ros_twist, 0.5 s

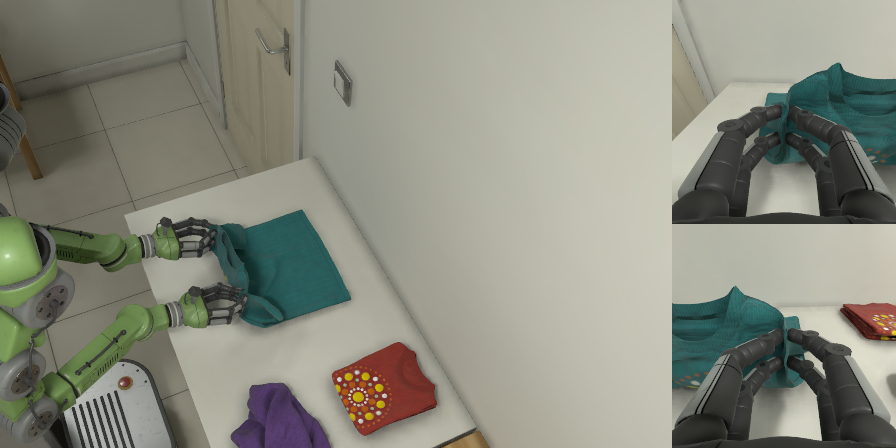R 476 -110 112, 97 0 -22, 0 -100 0, 0, tips 18 -6 147, 18 10 148, -18 9 148, -18 -8 147. L 477 104 111, 98 -1 -22, -1 -100 0, 1, tips 18 8 147, 18 -9 147, -18 -8 147, -18 8 147. Base. Camera 220 -1032 1658, 29 53 -79, 90 -43 5

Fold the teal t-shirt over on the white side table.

right_twist: {linear: {x: -0.049, y: 0.000, z: -0.043}, angular: {x: 0.00, y: 0.03, z: 0.00}}
right_gripper: {position: 0.000}
right_thumb: {thumb_x: 0.000, thumb_y: 0.000, thumb_z: 0.000}
right_index: {index_x: 0.000, index_y: 0.000, index_z: 0.000}
right_middle: {middle_x: 0.000, middle_y: 0.000, middle_z: 0.000}
right_ring: {ring_x: 0.000, ring_y: 0.000, ring_z: 0.000}
left_twist: {linear: {x: -0.048, y: 0.000, z: -0.041}, angular: {x: 0.00, y: 0.02, z: 0.00}}
left_gripper: {position: 0.000}
left_thumb: {thumb_x: 0.000, thumb_y: 0.000, thumb_z: 0.000}
left_index: {index_x: 0.000, index_y: 0.000, index_z: 0.000}
left_middle: {middle_x: 0.000, middle_y: 0.000, middle_z: 0.000}
left_ring: {ring_x: 0.000, ring_y: 0.000, ring_z: 0.000}
cmd_vel: {linear: {x: 0.000, y: 0.000}, angular: {z: 0.000}}
